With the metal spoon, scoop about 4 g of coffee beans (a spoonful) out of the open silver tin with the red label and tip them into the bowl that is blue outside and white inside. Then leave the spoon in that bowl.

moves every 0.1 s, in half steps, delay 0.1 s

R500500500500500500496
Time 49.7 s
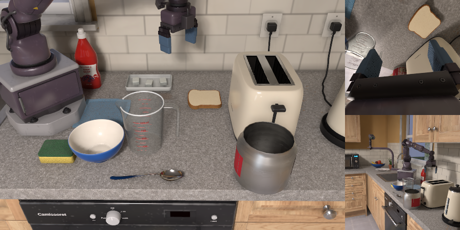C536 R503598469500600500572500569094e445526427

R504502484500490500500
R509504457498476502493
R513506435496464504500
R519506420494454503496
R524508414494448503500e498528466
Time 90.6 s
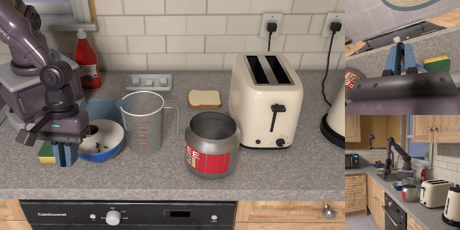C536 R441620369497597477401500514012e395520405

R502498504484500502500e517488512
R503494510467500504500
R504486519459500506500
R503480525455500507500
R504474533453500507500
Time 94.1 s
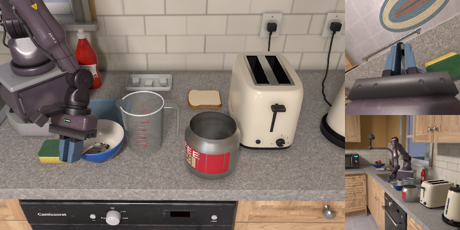C536 R437630381483587453406500533012e414520409

hold
hold
hold
hold
hold
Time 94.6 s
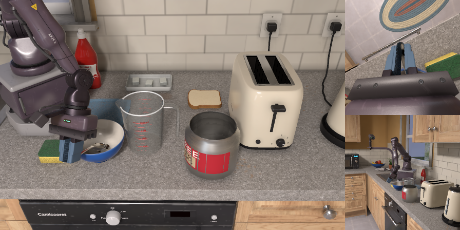C536 R437630381483586453406500533012e414520409

R500500500500500500524
hold
hold
hold
R500498502
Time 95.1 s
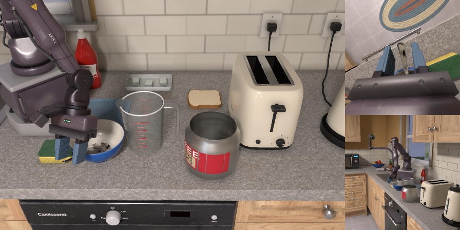C536 R437630381483586453406500533036e414520409

R503482510e491488509
R508462523
R509440527502500500500
R509424525502500498500
R506420519506500497500
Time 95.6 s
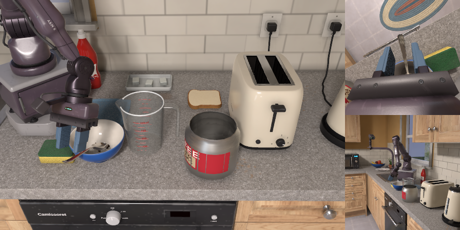C536 R439619386483587453406500533036e410510419

R505422511510500497500
R504434504512500497500
R500448500510500497500
R500470498506500497500
hold
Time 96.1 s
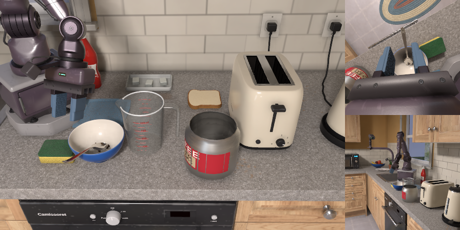C536 R440601388486591461406500533036e402502433

R500500500
hold
hold
hold
hold
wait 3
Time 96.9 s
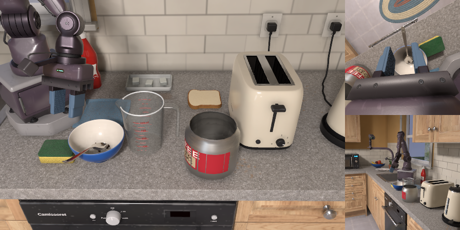C536 R440601388487591461406500533036e402502433

hold
R533500494506484499504
R568500487510466499500
R594502486514452500500
R610504486516442498500e512540425
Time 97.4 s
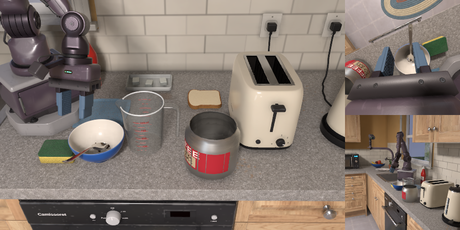C536 R447601386492593464402500521040e403504429

R616504489516440498500e519552418
R617506493518438502500
R619508499518436504500
R616510503517438506500
R614512505515438508500
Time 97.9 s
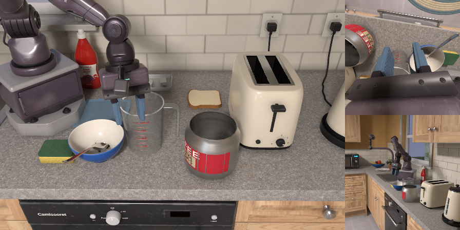C536 R482603384507598482409499459040e414524405

R614514509513436509500
R609516512513438511500
R603520513511442511500
R583528513509452509500
R561530513505464507500
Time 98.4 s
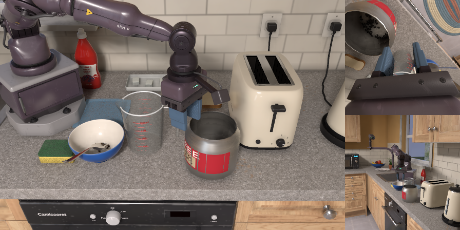C536 R509607386503600497441500419040e435543402

R533520508502480504500
hold
hold
hold
R500524498500500500496
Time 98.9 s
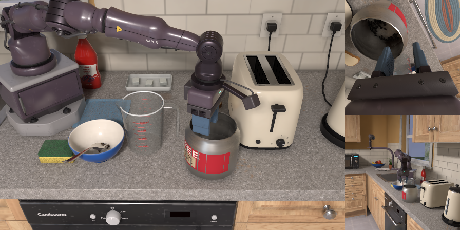C536 R517611388500600500456500410040e445552406

R500550500
R500554502
R500542500
R500524500
hold
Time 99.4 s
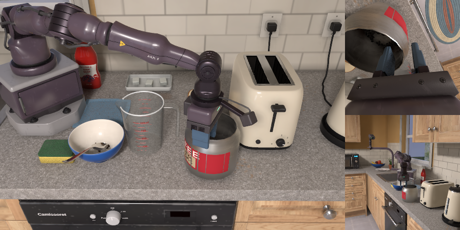C536 R517622388500600500456500410036e446557406

hold
R500500498500500500464
hold
hold
hold
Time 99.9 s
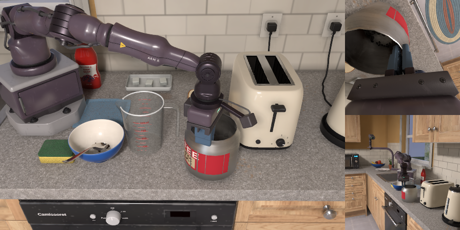C536 R517622388500600500456500410004e446557406

hold
hold
hold
hold
hold
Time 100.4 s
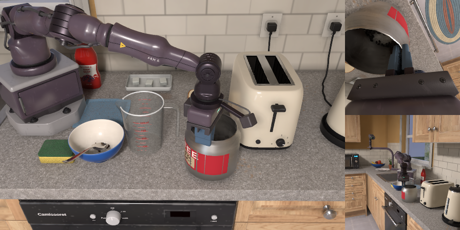C536 R517622388500600500456500410004e446557406

hold
R498498504500512500500
R495498506500522500500
R493498507500530500500
R493498509500536500500
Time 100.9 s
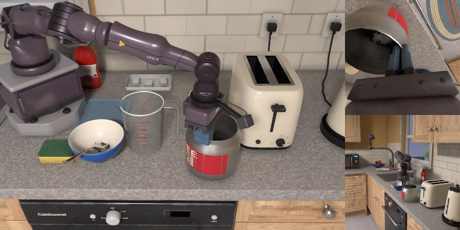C536 R516622389500600500444500417004e445555405

R495498508500540500500e492492495
R497498508500540500500
R499500508500540500500
R503498508500540500500
R507498511500540500500
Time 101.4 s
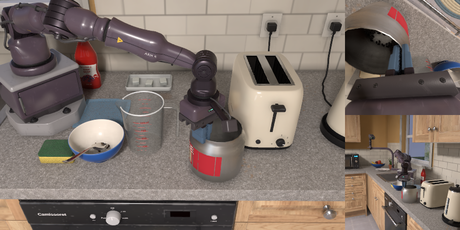C536 R515622391500600500417500445004e445553406

R509498513500540500500
R511500511500540500500
R513500511500540500500
R515500514500540500500
R517498512500540500500
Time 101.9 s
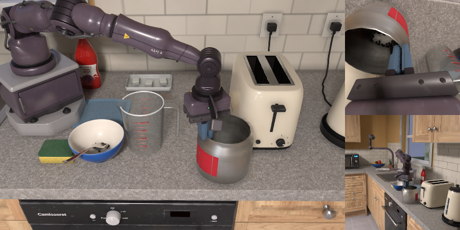C536 R519622395500600500402500480004e448553409

R521500512500540500500
R523500513500540498500
R521500512500538498500
R521498510500538500500
R523498511500536500500
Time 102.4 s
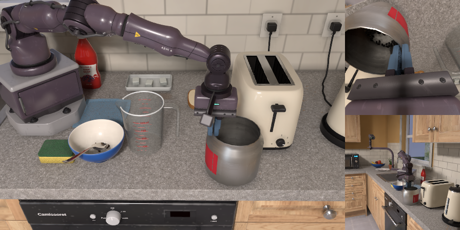C536 R524622398500600500402500518004e453556414

R527500509500534498500
R532500504498528496500
R538500498497520492500
R539498492495514487500
R536498488494508485500
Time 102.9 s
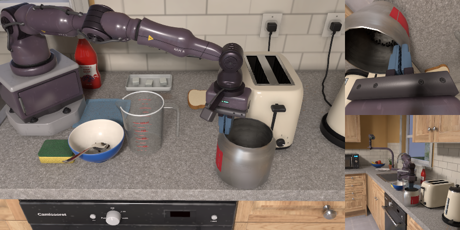C536 R533622398505600498409505541003e460564421

R521498490495502489500
R508498497
hold
hold
hold
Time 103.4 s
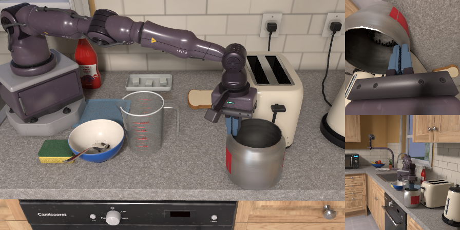C536 R536622397509600496410510542002e461565423

hold
R502498498
hold
R502498500
hold
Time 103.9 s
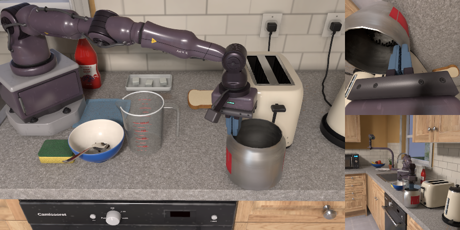C536 R536622397509600496410510542002e461566423

hold
R502498498498500498534
hold
R500498500500500500500
hold
R500500500
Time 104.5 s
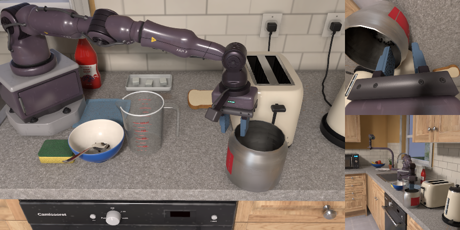C536 R536622397510599496410510542036e461565423

R500486500
R498468502
R494450503
R487436505
R473432511e463428472
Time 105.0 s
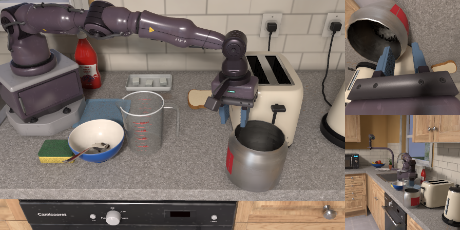C536 R536613398510599496410511542036e460561422

R460434518
R456448519
R460466518
R475484511
hold
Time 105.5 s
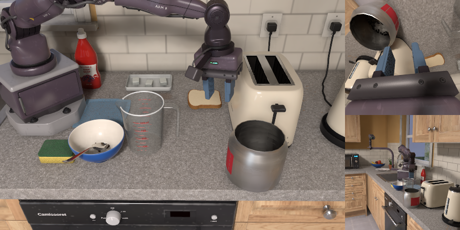C536 R525599402510599495410511542036e447540415

hold
R500500500
hold
hold
hold
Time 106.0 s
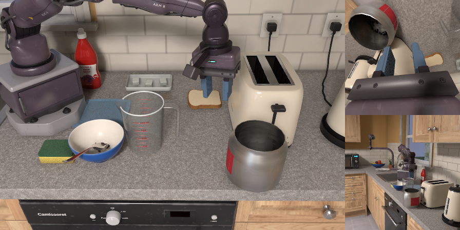C536 R525599402510599496410510542036e447540415

hold
hold
hold
hold
hold
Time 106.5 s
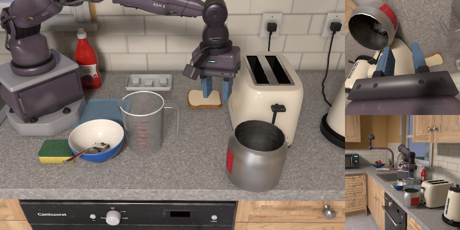C536 R525599402510599496410510542036e447540415

done
